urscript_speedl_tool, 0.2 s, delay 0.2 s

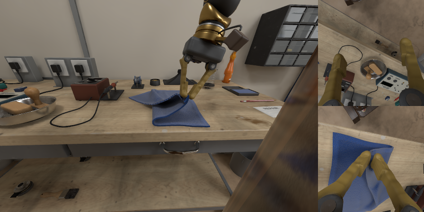R 78 97 268, -26 95 -19, -96 -27 1, 3. L -279 -45 107, 0 100 0, -67 0 -74, 100. Camera 193, 1 45 89, 100 -1 0

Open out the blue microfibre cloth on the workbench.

speedl(in_tool([-0.012, -0.021, 0.001, -0.03, 0.02, -0.02]), a=5) # right
rq_move(244) # right
speedl(in_tool([0.000, 0.000, 0.000, 0.00, 0.00, 0.00]), a=5) # left
rq_move(0) # left
